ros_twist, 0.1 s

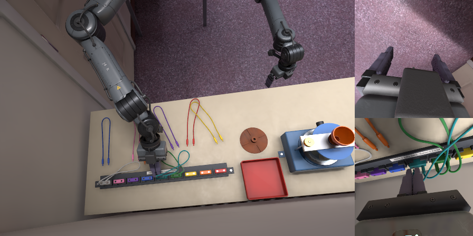R 625 -568 835, 59 -27 -76, 41 91 0, 6. L 445 130 629, 0 0 -100, 0 -100 0, 94. Base. Camera 791 -454 1638, -37 5 -93, 43 89 -12

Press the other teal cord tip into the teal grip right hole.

right_twist: {linear: {x: 0.006, y: -0.010, z: -0.022}, angular: {x: 0.00, y: 0.00, z: 0.00}}
right_gripper: {position: 0.000}
left_twist: {linear: {x: 0.000, y: 0.000, z: 0.000}, angular: {x: 0.00, y: 0.00, z: 0.00}}
left_gripper: {position: 0.094}
cmd_vel: {linear: {x: 0.000, y: 0.000}, angular: {z: 0.00}}
